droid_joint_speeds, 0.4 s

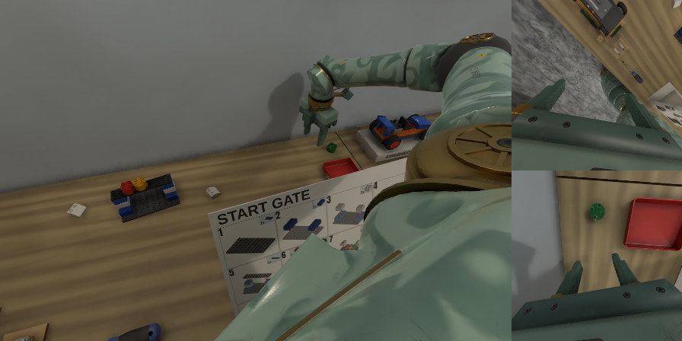R joints 74 81 -93 81 -115 78 83, 383 -589 89, -2 -6 -100, -97 23 0, 54. L joints 3 139 6 110 164 -90 45, 371 374 427, 0 0 -100, 0 -100 0, 110. Torso joints 369. Base. Head -45 50. Camera 110 -55 601, 45 -45 -77, -71 -71 0

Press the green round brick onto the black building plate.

[-0.16, 0.08, -0.03, -0.24, 0.08, -0.20, -0.11, 0.51, 0.00, 0.00, 0.00, 0.00, 0.00, 0.00, 0.00, 0.00, 0.000, 0.000, 0.000, 0.000, 0.00, 0.00]
